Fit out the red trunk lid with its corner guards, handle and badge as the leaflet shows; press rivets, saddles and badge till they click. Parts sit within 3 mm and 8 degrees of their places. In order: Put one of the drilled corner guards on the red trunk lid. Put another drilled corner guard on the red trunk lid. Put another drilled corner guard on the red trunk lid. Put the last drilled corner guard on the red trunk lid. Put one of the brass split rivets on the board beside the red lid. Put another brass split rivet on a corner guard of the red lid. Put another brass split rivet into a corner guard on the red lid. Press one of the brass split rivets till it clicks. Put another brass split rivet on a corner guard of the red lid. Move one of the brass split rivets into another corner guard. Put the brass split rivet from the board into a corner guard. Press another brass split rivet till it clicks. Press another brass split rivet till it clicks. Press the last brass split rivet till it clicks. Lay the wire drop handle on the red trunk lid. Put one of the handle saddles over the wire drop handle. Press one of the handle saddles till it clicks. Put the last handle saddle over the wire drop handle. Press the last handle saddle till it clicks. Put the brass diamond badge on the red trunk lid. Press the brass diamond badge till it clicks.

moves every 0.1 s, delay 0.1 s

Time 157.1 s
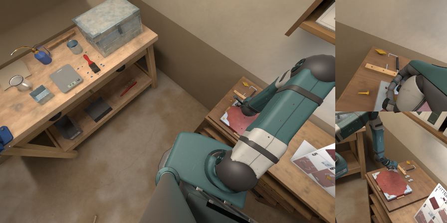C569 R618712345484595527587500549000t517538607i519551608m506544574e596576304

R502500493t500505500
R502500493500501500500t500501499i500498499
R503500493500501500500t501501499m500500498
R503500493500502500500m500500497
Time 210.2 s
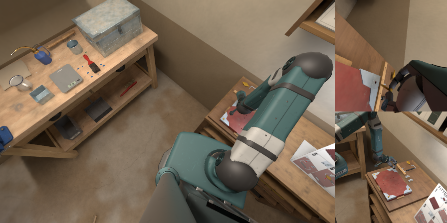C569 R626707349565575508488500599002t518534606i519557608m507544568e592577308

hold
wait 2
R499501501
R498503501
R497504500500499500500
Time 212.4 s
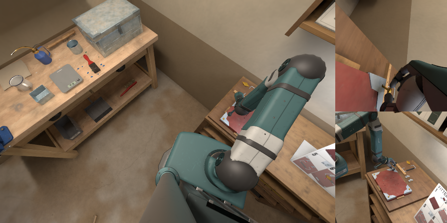C569 R624711349565575509487500599008t518530606i518562608m507544569e592581309

Rm500499504
Rm500500502
Rm500500502
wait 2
R501501498502501499500
R501502497504502500500
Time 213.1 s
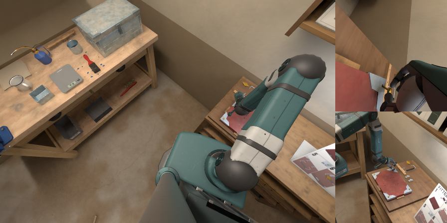C569 R624711349565575509487500599007t518531607i518563608m507543574e592581309

R502502496502505505500
R502501497500508510500
R502500497500510513500
R501500498501511514500
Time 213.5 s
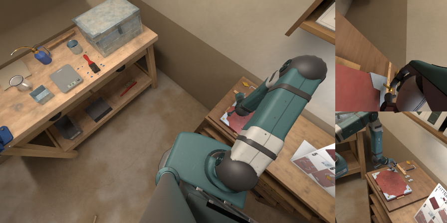C569 R625711348561579507494496600007t518531607i518563608m507543574e593581309

R501500498502512514500
R501499498502513514500
R500499498502513514500
R500500498502513513500
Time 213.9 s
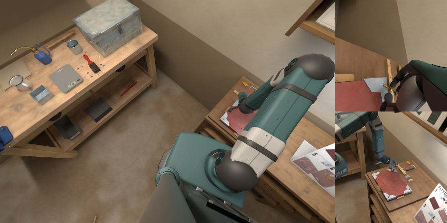C569 R625712347543590499513495599007t518531607i518563608m507543574e593577307

R500500498503513512500
R500500498503513512500
R499500498504514512500
R499500498504514511500
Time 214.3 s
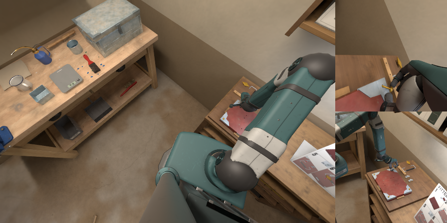C569 R624712346525597496533495594007t518531607i518563608m507543574e594575305

R499501498505514510500i500500499
R499501498506515510500
R499500498506515510500
R499500498506514509500
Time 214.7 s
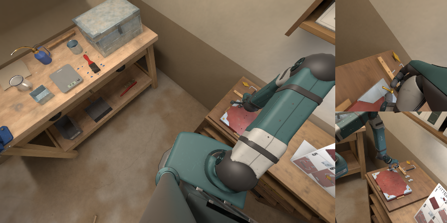C569 R622712345507600501555496583007t518531607i518563607m507543574e595575304

R499500498507514508500
R499500498508515508500
R499501498508515508500i500500501
R499501498507513508500
